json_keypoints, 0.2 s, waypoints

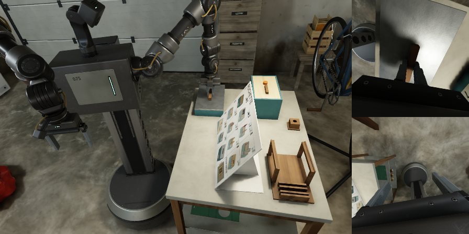R 457 -10 310, 0 0 -100, 0 -100 0, 110. L -100 557 69, 0 0 -100, 24 97 0, 18. Base. Camera 1011 381 846, -77 -3 -64, 4 99 -10
{"right": {"points": [457.1, -9.6, 430.2, 457.1, 55.4, 310.2, 457.1, -74.6, 310.2]}, "left": {"points": [-100.1, 556.9, 189.3, -95.6, 575.0, 69.3, -104.5, 538.5, 69.3]}, "base": [0.0, 0.0, 0.000]}

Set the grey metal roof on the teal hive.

{"right": {"points": [457.1, -9.7, 430.2, 457.1, 55.3, 310.2, 457.1, -74.7, 310.2]}, "left": {"points": [-100.6, 556.7, 208.0, -98.1, 566.4, 87.9, -102.9, 546.6, 88.0]}, "base": [-0.1, -0.2, 0.000]}
